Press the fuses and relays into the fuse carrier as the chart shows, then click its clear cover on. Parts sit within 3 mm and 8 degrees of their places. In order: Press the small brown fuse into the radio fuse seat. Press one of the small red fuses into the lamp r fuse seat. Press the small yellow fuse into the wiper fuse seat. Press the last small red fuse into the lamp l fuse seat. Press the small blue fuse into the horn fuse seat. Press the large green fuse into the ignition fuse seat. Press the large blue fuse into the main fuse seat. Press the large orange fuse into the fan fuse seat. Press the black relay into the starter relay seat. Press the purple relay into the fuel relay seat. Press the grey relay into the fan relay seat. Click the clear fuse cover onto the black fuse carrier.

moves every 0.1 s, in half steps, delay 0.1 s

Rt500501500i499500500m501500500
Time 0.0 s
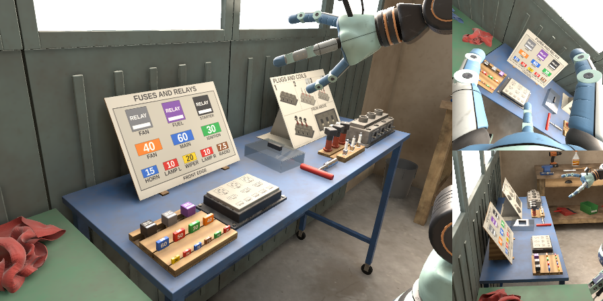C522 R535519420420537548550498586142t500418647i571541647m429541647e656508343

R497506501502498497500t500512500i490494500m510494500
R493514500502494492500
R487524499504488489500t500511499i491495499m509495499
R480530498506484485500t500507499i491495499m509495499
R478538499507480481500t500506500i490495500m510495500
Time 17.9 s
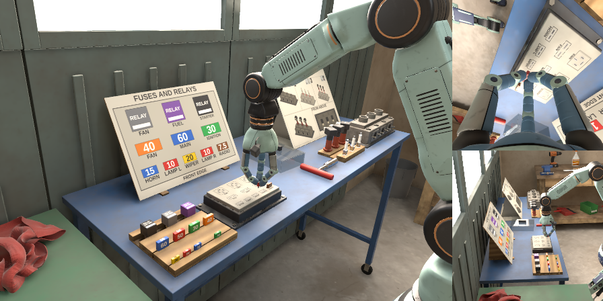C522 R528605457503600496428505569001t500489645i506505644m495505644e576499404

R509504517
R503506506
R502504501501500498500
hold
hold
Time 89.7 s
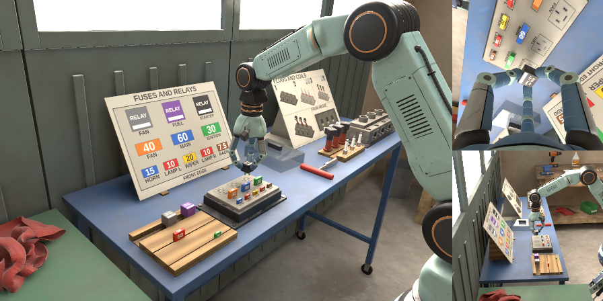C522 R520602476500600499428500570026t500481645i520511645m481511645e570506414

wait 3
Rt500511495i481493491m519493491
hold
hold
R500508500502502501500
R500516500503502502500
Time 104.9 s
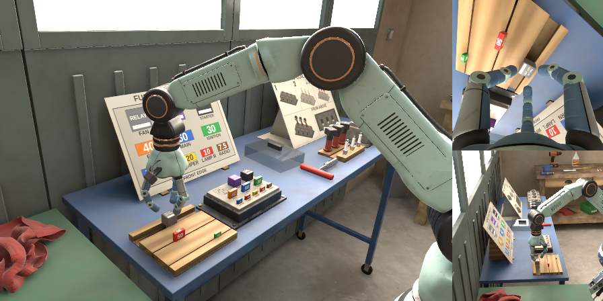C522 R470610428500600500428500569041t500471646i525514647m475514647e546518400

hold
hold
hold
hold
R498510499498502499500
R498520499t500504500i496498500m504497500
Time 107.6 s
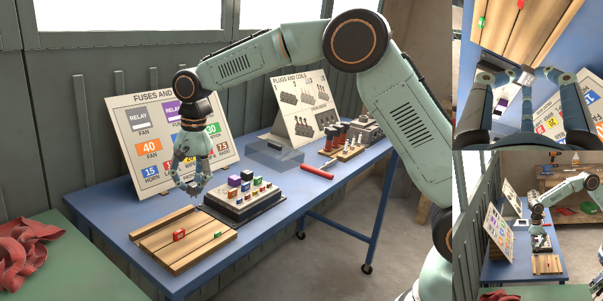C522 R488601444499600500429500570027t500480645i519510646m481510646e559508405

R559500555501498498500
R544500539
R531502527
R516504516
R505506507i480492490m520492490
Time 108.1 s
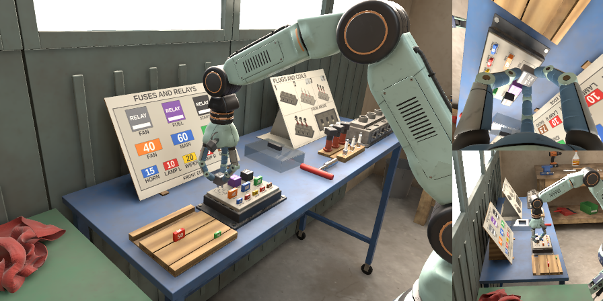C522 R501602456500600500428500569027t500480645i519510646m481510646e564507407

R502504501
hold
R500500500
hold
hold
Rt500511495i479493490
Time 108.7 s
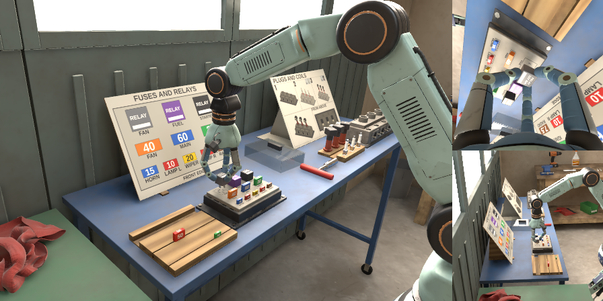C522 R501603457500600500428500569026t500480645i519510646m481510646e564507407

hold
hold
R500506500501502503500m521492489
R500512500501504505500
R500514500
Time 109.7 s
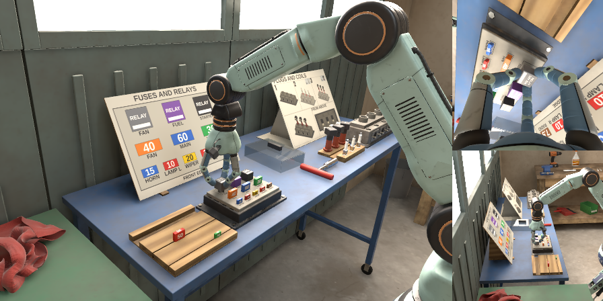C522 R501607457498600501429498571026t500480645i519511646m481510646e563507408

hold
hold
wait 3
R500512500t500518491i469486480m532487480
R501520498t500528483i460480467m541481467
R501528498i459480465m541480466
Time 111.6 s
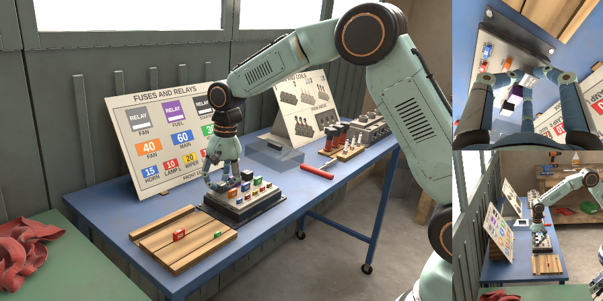C522 R501610456498600502429497570023t500483643i519508645m481510645e563508408

Rt500499500i501500500m500501500
Rt500497500i502501500m498502500
Rt500497499i502502499m498502499
hold
hold
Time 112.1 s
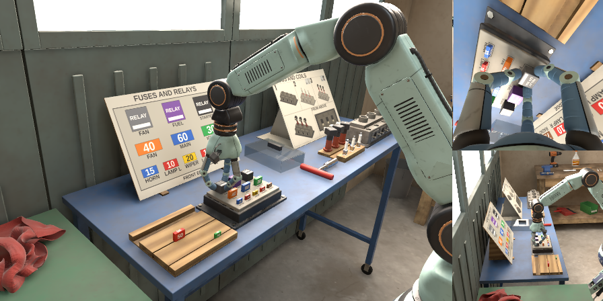C522 R501609456498600501429498571030t500479643i522510645m478512645e563507408

hold
R500498500
R500492500
R502482501
R504468505
R506456510500502500500
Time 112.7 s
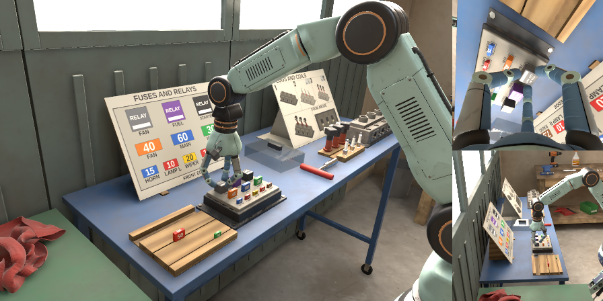C522 R502605457498600501429498571031t500479643i522510645m478513645e564506407

R515450522501510498500t500497502i502502501m499501501
R523450536503520499500t500493504i502504502m497502502
R532460548504528500500t500499502i494499499m505497499
R537470556504534500500t500498502i500501501m500500501
R539484560505538499500t500506498i491495497m509495497
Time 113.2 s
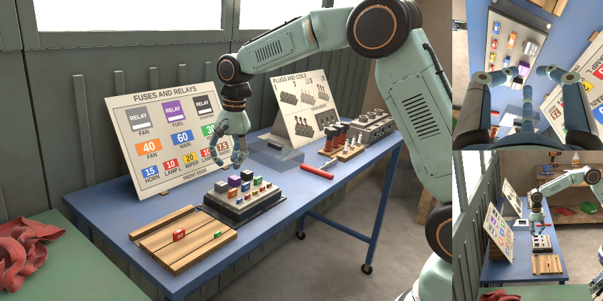C522 R509594467498600504445496583031t500476646i520511645m479512645e569504408

R538494561505538499500t500498501i503502501m498501501
R540500562505536499500
R540500562505536499500
R541500561507536500500
R541500561507536500500
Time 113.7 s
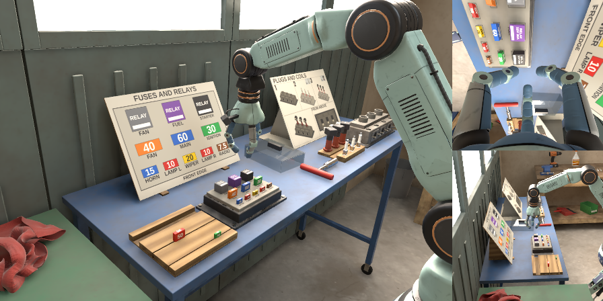C522 R520593484501600508476492597035t500474647i522513646m478513646e571506414

R540500562505538499500
R541502561505538499500
R541502561505536499500
R541500561507536500500
R540500562507536500500
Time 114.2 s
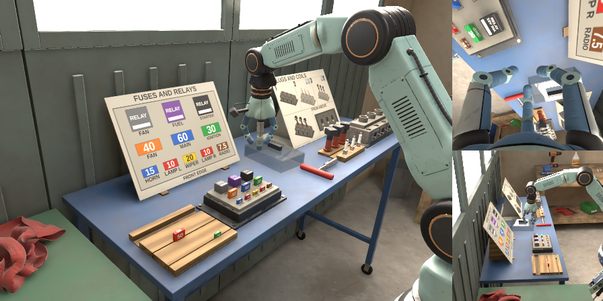C522 R531593501505599512512488599036t500474647i523513646m478513646e572510422

R538500561505536499500
R537504563504536500500
R537508563507536500500
R535510564507536500500
R532510565505538499500
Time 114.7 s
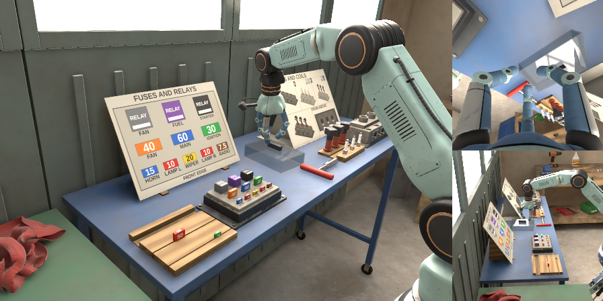C522 R542594518510599514544483588036t500474647i523513646m478513646e573517432

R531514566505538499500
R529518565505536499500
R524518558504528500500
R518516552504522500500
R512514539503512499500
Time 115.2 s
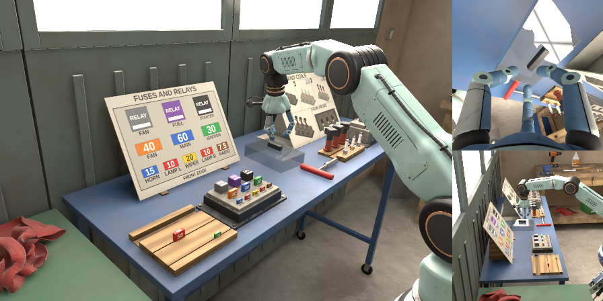C522 R549598534514598514568480571036t500474647i523513646m478513646e573532446

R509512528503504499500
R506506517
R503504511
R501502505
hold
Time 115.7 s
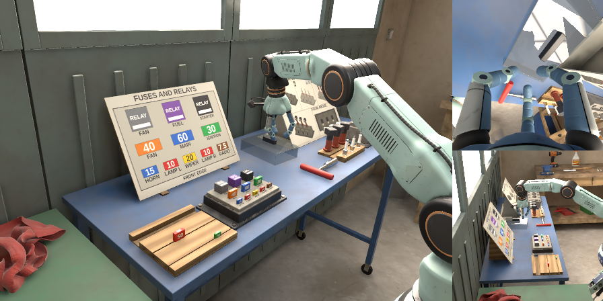C522 R550600539515598515569479569036t500474647i523513646m478513646e573537450

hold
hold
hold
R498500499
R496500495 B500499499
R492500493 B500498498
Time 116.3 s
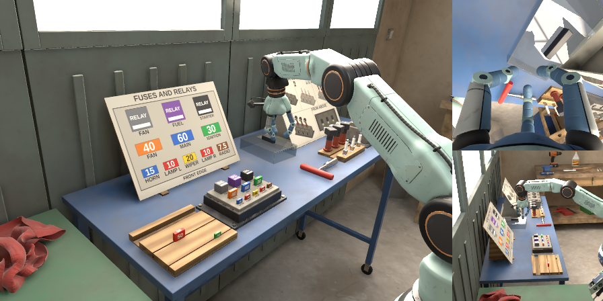C522 R550600539515598515569479569036t500474647i523513646m478513646e573536449

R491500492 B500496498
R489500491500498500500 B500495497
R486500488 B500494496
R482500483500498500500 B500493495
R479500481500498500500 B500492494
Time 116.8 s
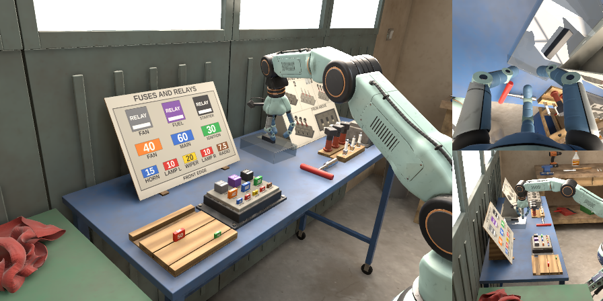C522 R550600539515598515569479569036t500474647i523513646m478513646e574534450

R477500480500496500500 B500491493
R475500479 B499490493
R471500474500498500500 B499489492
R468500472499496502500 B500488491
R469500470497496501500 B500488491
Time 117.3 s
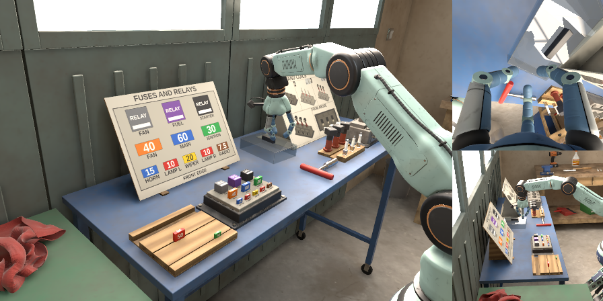C522 R550600539514598515569479569036t500474647i523513646m478513646e576530451

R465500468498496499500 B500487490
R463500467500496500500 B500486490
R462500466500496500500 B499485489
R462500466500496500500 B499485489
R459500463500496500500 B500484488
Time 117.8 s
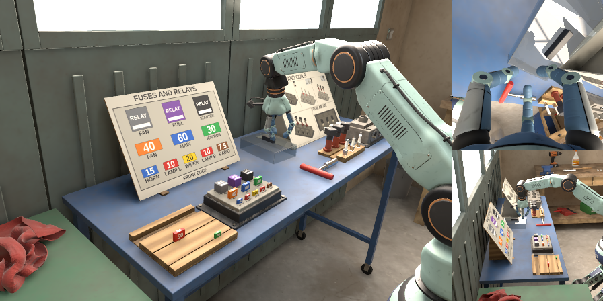C522 R550600539515598515569479569036t500474647i523513646m478513646e579526453

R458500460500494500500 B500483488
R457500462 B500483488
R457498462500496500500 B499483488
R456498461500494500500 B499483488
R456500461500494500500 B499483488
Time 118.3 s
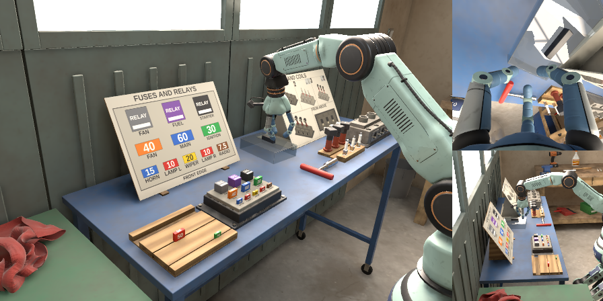C522 R550600538515598515569479569036t500474647i523513646m478513646e582522455

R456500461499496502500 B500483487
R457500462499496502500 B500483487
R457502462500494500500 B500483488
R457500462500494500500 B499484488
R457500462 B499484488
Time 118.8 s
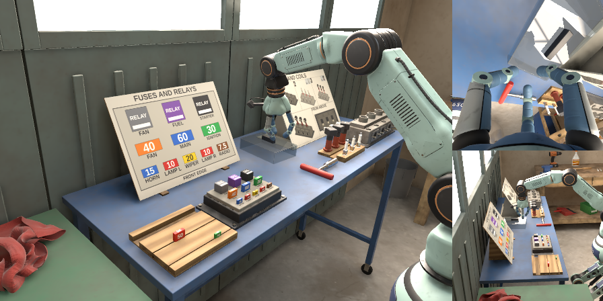C522 R550600539515598515569479569036t500474647i523513646m478513646e586519458

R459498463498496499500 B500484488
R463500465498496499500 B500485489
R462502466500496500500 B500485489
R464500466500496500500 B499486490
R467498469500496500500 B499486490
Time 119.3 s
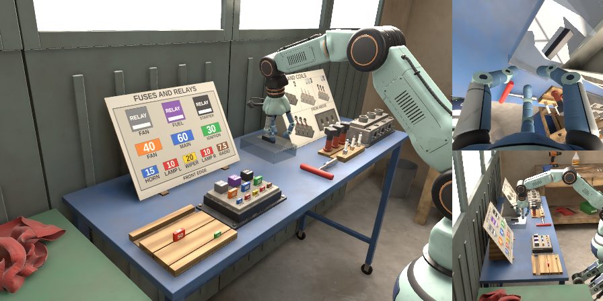C522 R550600538515598515569479569036t500474647i523513646m478513646e590518462

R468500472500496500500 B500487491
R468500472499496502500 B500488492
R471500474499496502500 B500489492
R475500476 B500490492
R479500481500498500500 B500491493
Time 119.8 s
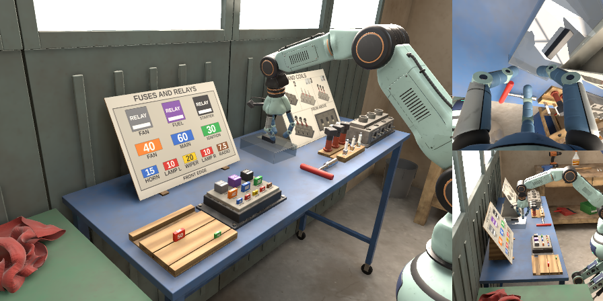C522 R550600538514598515569480569036t500474647i523513646m478513646e593517464

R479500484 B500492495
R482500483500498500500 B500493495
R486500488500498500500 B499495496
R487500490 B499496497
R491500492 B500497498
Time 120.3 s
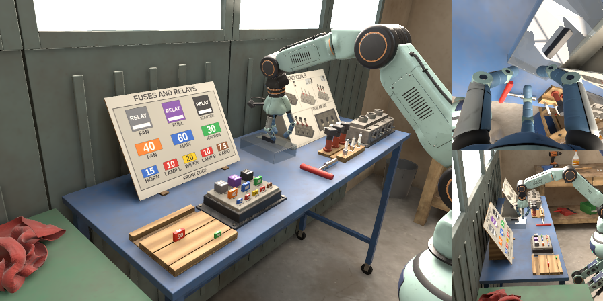C522 R550600538515598514569479569036t500474647i523513646m478513646e595517466

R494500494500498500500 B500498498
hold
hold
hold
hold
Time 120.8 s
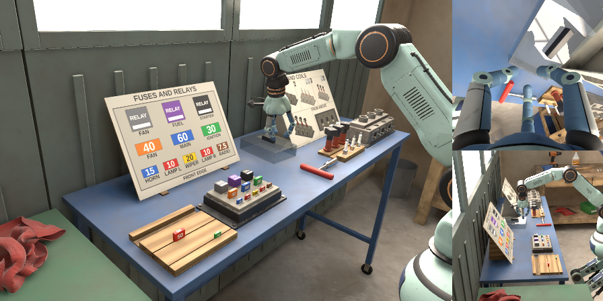C522 R550600538515598515569479569036t500474647i523513646m478513646e595517466

R496502514500502500500
R495502529500504500500
R490506545500506500500
R487506555500506500500
R484508567500508500500
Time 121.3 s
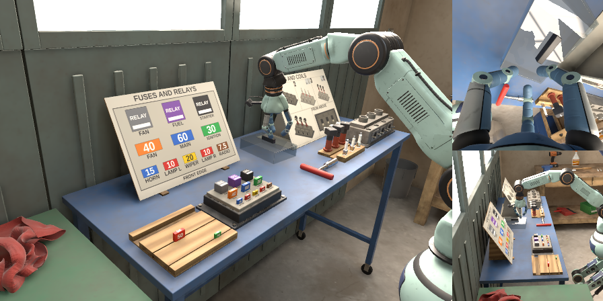C522 R548601547515598514572480567036t500474647i523513646m478513646e592525472

R484512572500510500500
R489520551
R494524527
R499522509
R501522503
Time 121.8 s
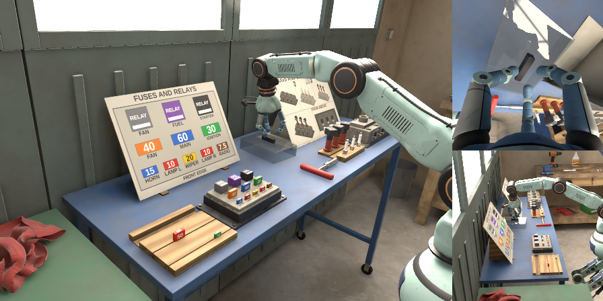C522 R546605558516598513574480564036t500474647i523513646m478513646e588540481

R500520500
R498516499
R500512500
R500508500
hold
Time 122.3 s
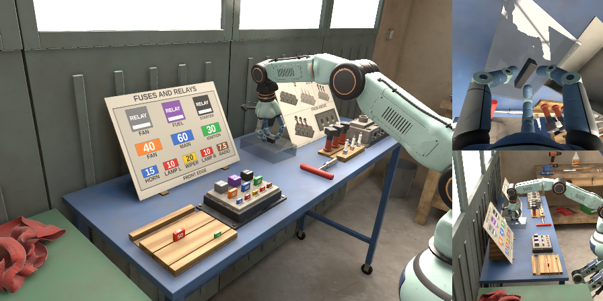C522 R546609558516598513574480564036t500474647i523513646m478513646e588541482

hold
R500500500t500505500i496498500m503498500
hold
Rt500505500m503498500
Rt500505500i496498500m504498500
Rt500505500i496498500
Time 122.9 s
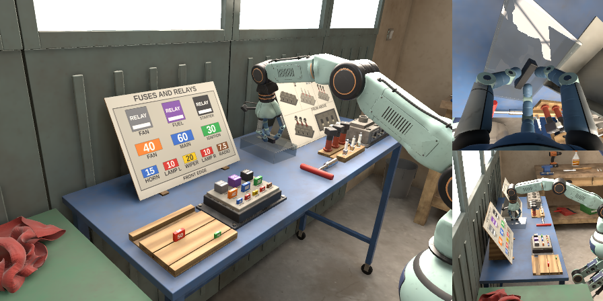C522 R546609558516598513574480564026t500480647i519511646m481511646e588540481

Rt500503500i496498500m504498500
Rt500499500i496497500m504498500
Ri496497500m504497500
Ri495497500m504497500
Ri495497500m504497500
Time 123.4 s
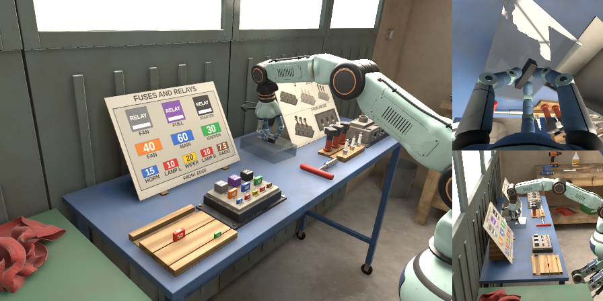C522 R546609558516598513574480564020t500480647i514509647m485509647e588540481

Ri495496500m505497500
Ri494496499m505496499
Ri494496499m506496499
Ri493496498m506496499
Ri494496499
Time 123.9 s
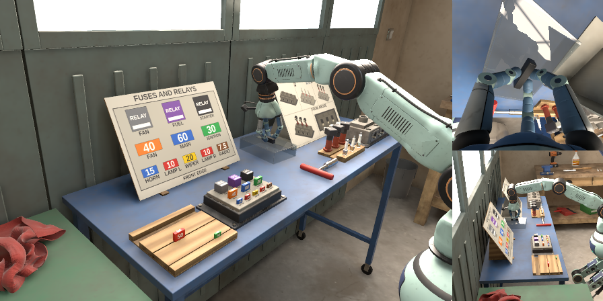C522 R546609558516598513574480564013t500479647i509506648m490506648e588540481

Rm506496499
Rt500507497i493495495m507495495
Rt500516493i483489487m517489488
Rt500524488i474484477m526484478
Rt500525486i472483475m527483476
hold
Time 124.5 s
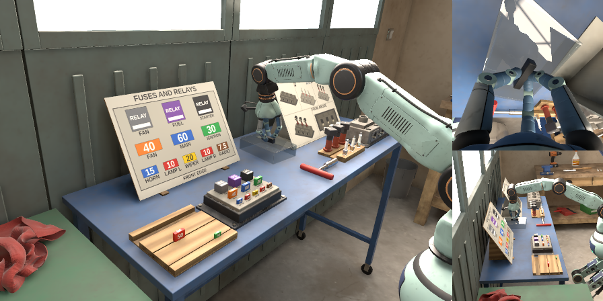C522 R546609558516598513574480564007t500481646i505505646m494505646e588540481

Rt500524487i474483477m526483477
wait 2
R500492500
R500484500
R502478497
R504476489
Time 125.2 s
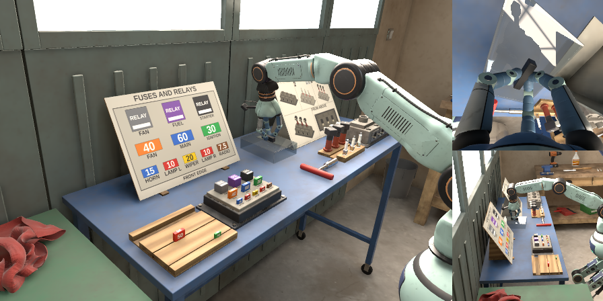C522 R546607558516598513574480564006t500481646i505505646m494505646e588539481

R506472478
R507468467
R510464455
R511466444
R514468436500498500500
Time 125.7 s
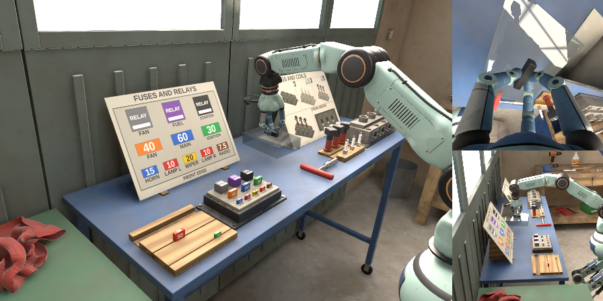C522 R548599550516598513574479564006t500481646i505505646m494505646e592526473

R514470436500494500500
R514470436498482499500
R512472435498468499500
R510474434497462501500
R508474433496460500500
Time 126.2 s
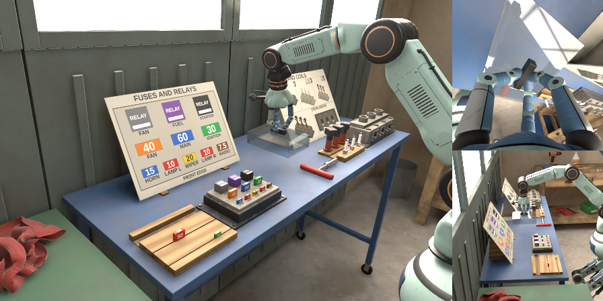C522 R551592532513598516562479575006t500481646i505505646m494505646e600509458

R504476433496462500500
R498478435496462500500
R491480432496462500500
R484484435497462501500
R477488436497462501500
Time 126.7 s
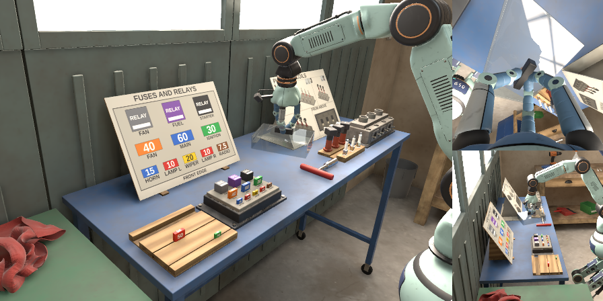C522 R550586514507598517531482593006t500481646i505505646m494505646e607500446

R471490437497462501500
R466494439497462498500
R463496440497462498500
R460498442497462501500
R460498442496462502500
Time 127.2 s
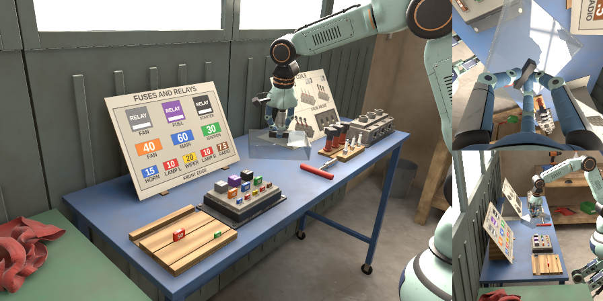C522 R542585497502599517496483598006t500481646i505505646m494505646e609497440

R461498443497462501500
R461498443497460501500
R461498443496462500500
R461498443496462500500
R460498442497462501500
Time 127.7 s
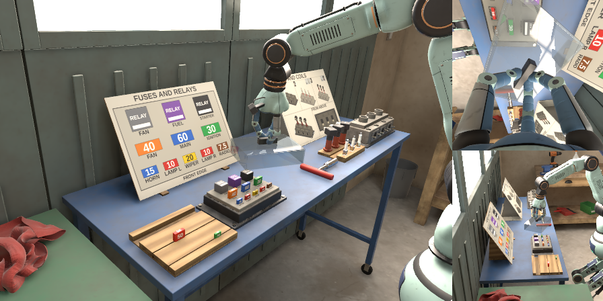C522 R531584482496599514461485591006t500481646i505505646m494505646e607497437

R460498442497462501500
R461500443497462501500
R461502443497464501500
R464506450497472501500
R471512458497484501500
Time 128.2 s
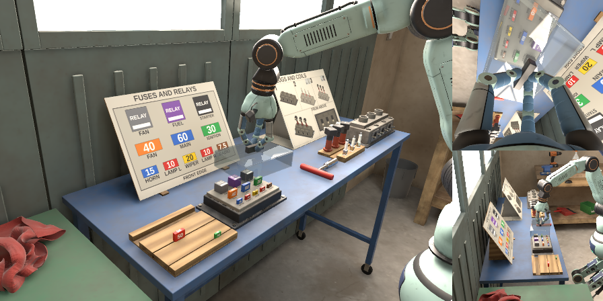C522 R520584466491599510432486572006t500481646i505505646m494505646e603498435

R479516472497492501500
R488516481
R493512492500500500500
R498508496
hold
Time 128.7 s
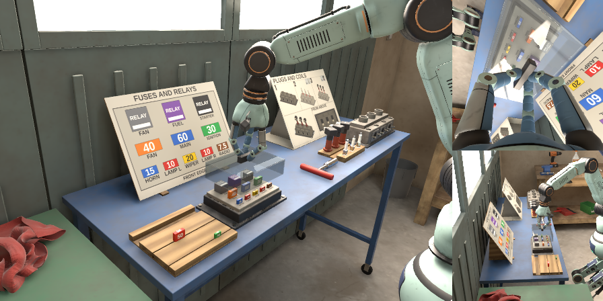C522 R515588460491599509428487569006t500481646i505505646m494505646e601499434

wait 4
R500500500
hold
hold
R502510501502500501500
R502520504
R502532504504498500500
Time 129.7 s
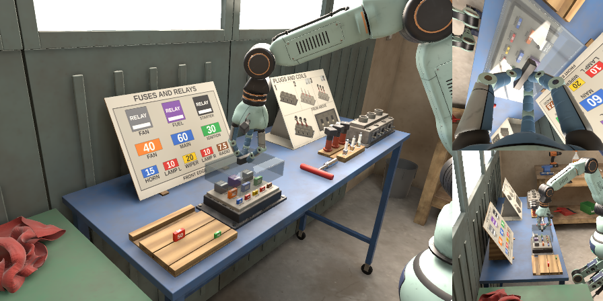C522 R516590460490599510429486569006t500481646i505505646m494505646e600499435

R501540503
R499534502
R499522502
R500516500
R501516498
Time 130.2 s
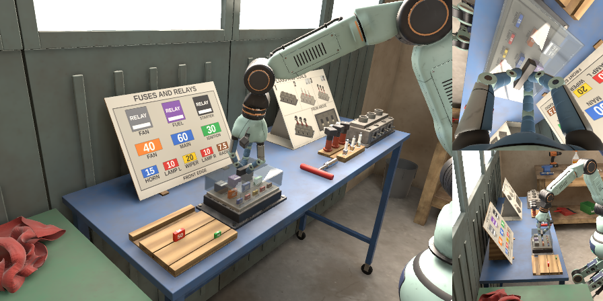C522 R516598461490599511428485568006t500481646i505505646m494505646e598501435

R500516500
R500514500
R500508500
hold
hold
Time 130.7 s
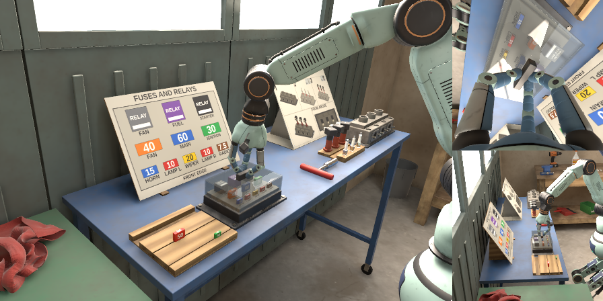C522 R516601461490599511428485568006t500481646i505505646m494505646e597501435

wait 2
R500512500
R500518500
R500524500
R499530502
R499536502
R498540503
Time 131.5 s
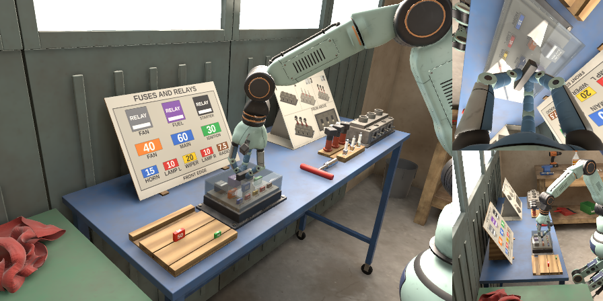C522 R516602461490599511428485568006t500482645i504506646m495506646e596502436

R498540503t500522489
R496536502
R496522502t500521490
R496508502
R499498502
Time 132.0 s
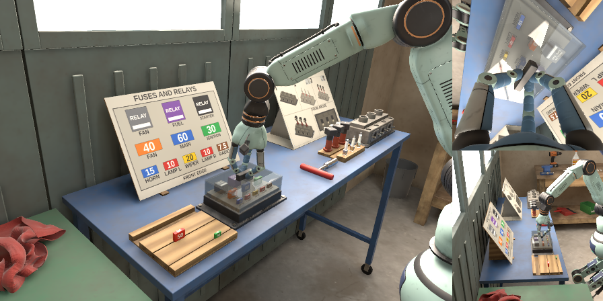C522 R516602461491599511428486568006t500482645i504506646m494506646e596502436

R500492500
R500492500t500523488
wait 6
R500496500
R500500500t500518491i480486484m520486484
Rt500506498i493495496m507495496
Rt500499500i501500500m499500500
Rt500497500i503501500m497501500
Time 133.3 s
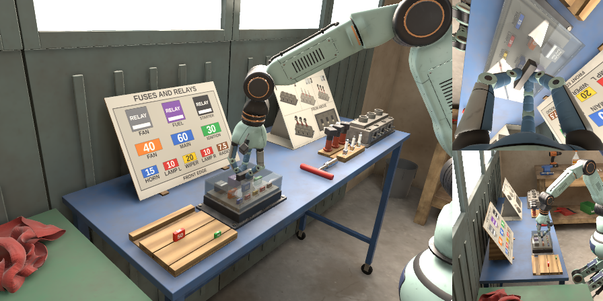C522 R516601461490599511428485568008t500481646i505506646m494506646e597501436

Rt500495499i504502499m496502499
Rt500488500i515507500m486507500
Rt500489500i517507500m484507500
Rt500496501i513505501m488505501
R501500498
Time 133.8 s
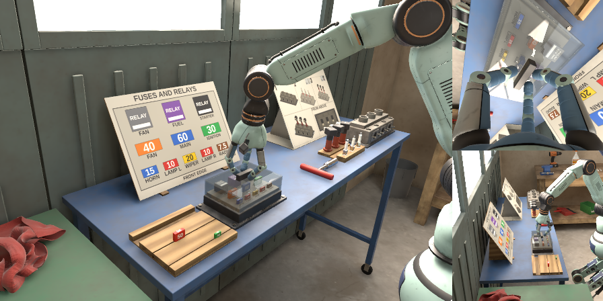C522 R515601461490599511428485568035t500470646i519512646m480512646e597501435

R501490498m499500500
R503478499t500491500i507504500m493504500
R505460496500500504500t500480500i518510500m482510500
R511444488498500511500t500480500i520511500m480511500
R524430479500500516500t500488500
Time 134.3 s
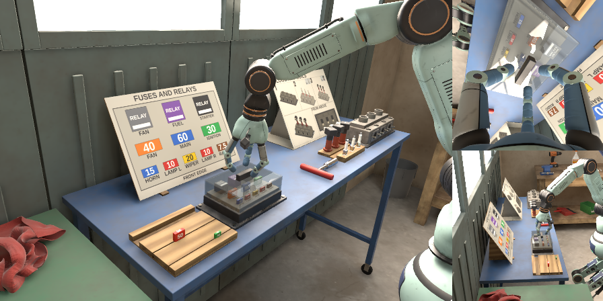C522 R516595460488599511428484568062t500458647i532519647m468519647e603498434

R535424472499500518500
R537430468499500518500
R533446471497500517500
R525462477497500512500
R516472484498500508500
